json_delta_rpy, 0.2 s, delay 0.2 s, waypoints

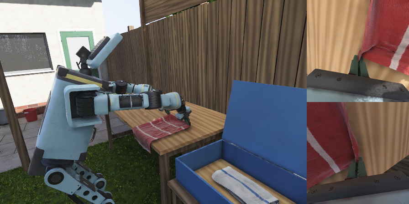R 752 -142 242, 46 -1 -89, 89 -1 46, 4. L 752 119 240, 45 -1 -89, -89 0 -45, 3. Base. Camera -44 -1091 776, 45 85 -28, 87 -49 -6

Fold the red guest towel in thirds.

{"right": {"position": {"x": 11.8, "y": 0.6, "z": -5.1}, "rotation": {"roll": -0.4, "pitch": -1.1, "yaw": 0.0}}, "left": {"position": {"x": 11.1, "y": -0.1, "z": -6.1}, "rotation": {"roll": -0.4, "pitch": -1.1, "yaw": 0.0}, "grip": 0.02}, "base": {"forward": 0.6, "left": 0.0, "turn_left": 0.0}}
